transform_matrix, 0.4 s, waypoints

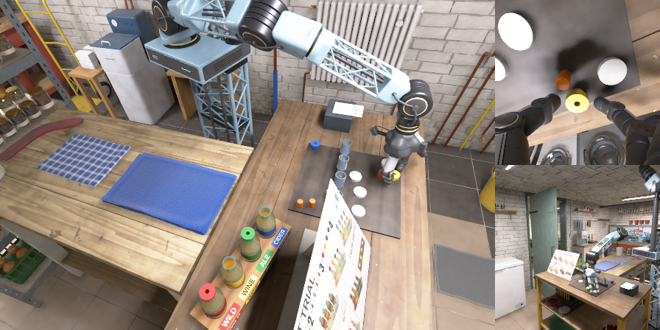R 3 959 43, 2 14 -99, -99 14 0, 50, tips 0 -38 176, 30 124 157, 0 36 178, -30 125 157. Base. Camera 742 1009 776, -47 -48 -74, -65 76 -8
matrix: -0.135 -0.991 0.022 0.003 -0.981 0.136 0.139 0.959 -0.140 -0.003 -0.990 0.043; gripper: 0.050; thumb: 0.000 -0.038 0.176; index: 0.030 0.124 0.157; middle: 0.000 0.036 0.178; ring: -0.030 0.125 0.157
base: 0.000 0.000 0.000

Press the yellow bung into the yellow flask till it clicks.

matrix: -0.134 -0.991 0.022 0.003 -0.981 0.136 0.141 0.958 -0.143 -0.002 -0.990 0.045; gripper: 0.043; thumb: 0.000 -0.033 0.176; index: 0.030 0.124 0.158; middle: 0.000 0.030 0.178; ring: -0.030 0.124 0.158
